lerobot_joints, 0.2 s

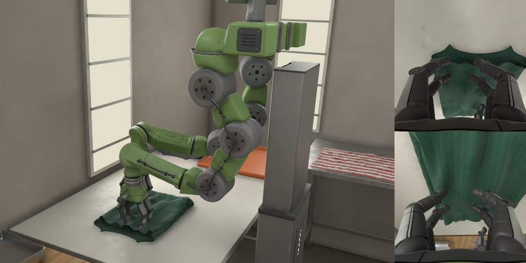R joints -23 0 32 70 149 121 -17, 470 19 71, -1 19 -98, -100 0 0, 46, tips 18 -31 146, 18 31 147, -18 31 147, -18 -30 147. L joints -1 -35 48 89 140 127 -43, 367 170 66, 1 -9 -100, 100 0 0, 42, tips 18 32 146, 18 -25 146, -18 -25 145, -18 25 145. Torso joints 796. Base. Camera -366 1260 779, 40 -87 -28, -90 -43 3
{"right_j1.pos": -23.4, "right_j2.pos": -0.3, "right_j3.pos": 32.4, "right_j4.pos": 69.9, "right_j5.pos": 148.7, "right_j6.pos": 120.8, "right_j7.pos": -16.5, "right_grip.pos": 36, "right_thumb_x.pos": 18.4, "right_thumb_y.pos": -31.1, "right_thumb_z.pos": 146.4, "right_index_x.pos": 18.4, "right_index_y.pos": 30.8, "right_index_z.pos": 146.8, "right_middle_x.pos": -18.4, "right_middle_y.pos": 30.7, "right_middle_z.pos": 146.7, "right_ring_x.pos": -18.4, "right_ring_y.pos": -30.5, "right_ring_z.pos": 146.7, "left_j1.pos": -1.1, "left_j2.pos": -34.7, "left_j3.pos": 47.9, "left_j4.pos": 88.9, "left_j5.pos": 140.2, "left_j6.pos": 127.0, "left_j7.pos": -42.7, "left_grip.pos": 33, "left_thumb_x.pos": 18.2, "left_thumb_y.pos": 32.2, "left_thumb_z.pos": 146.2, "left_index_x.pos": 18.4, "left_index_y.pos": -25.4, "left_index_z.pos": 145.6, "left_middle_x.pos": -18.4, "left_middle_y.pos": -25.5, "left_middle_z.pos": 145.3, "left_ring_x.pos": -18.4, "left_ring_y.pos": 25.3, "left_ring_z.pos": 145.3, "t1.pos": 795.8, "forward.pos": 0.0, "left.pos": 0.0, "turn_left.pos": 0.0}

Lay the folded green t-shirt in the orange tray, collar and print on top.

{"right_j1.pos": -26.7, "right_j2.pos": 4.5, "right_j3.pos": 29.9, "right_j4.pos": 66.5, "right_j5.pos": 150.0, "right_j6.pos": 117.9, "right_j7.pos": -12.0, "right_grip.pos": 37, "right_thumb_x.pos": 18.4, "right_thumb_y.pos": -30.6, "right_thumb_z.pos": 146.8, "right_index_x.pos": 18.4, "right_index_y.pos": 31.2, "right_index_z.pos": 146.9, "right_middle_x.pos": -18.4, "right_middle_y.pos": 30.5, "right_middle_z.pos": 146.8, "right_ring_x.pos": -18.4, "right_ring_y.pos": -30.8, "right_ring_z.pos": 146.8, "left_j1.pos": -1.4, "left_j2.pos": -36.1, "left_j3.pos": 47.7, "left_j4.pos": 90.3, "left_j5.pos": 140.7, "left_j6.pos": 126.8, "left_j7.pos": -42.3, "left_grip.pos": 35, "left_thumb_x.pos": 18.2, "left_thumb_y.pos": 31.2, "left_thumb_z.pos": 146.2, "left_index_x.pos": 18.4, "left_index_y.pos": -31.4, "left_index_z.pos": 146.5, "left_middle_x.pos": -18.4, "left_middle_y.pos": -30.5, "left_middle_z.pos": 146.3, "left_ring_x.pos": -18.4, "left_ring_y.pos": 31.3, "left_ring_z.pos": 146.3, "t1.pos": 795.8, "forward.pos": 0.0, "left.pos": -0.2, "turn_left.pos": 0.0}
